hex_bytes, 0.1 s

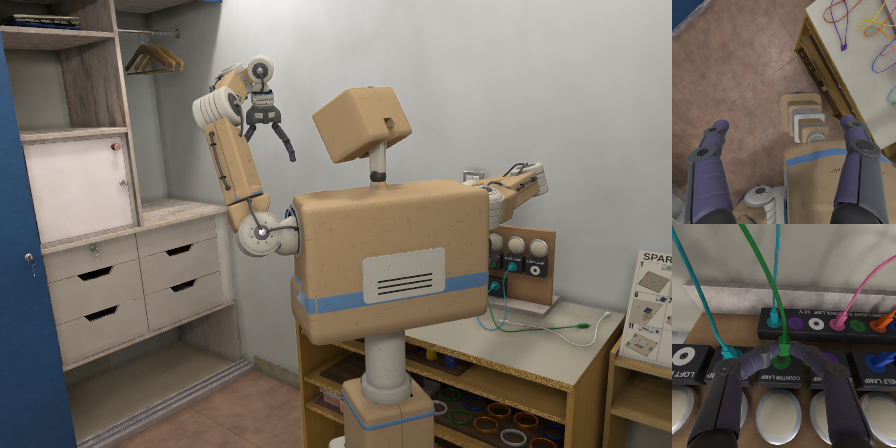R 483 579 1729, 33 85 41, -78 0 62, 6, tips 0 -11 145, 0 11 146. L -198 153 1431, -4 99 15, 95 0 30, 126, tips 0 75 146, 0 -74 147. Base. Camera 741, -1 23 97, 100 5 0

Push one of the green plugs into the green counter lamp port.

8077FD80F800800800FFF8007B383480086784D800800800800800800000800800800800800800800800800
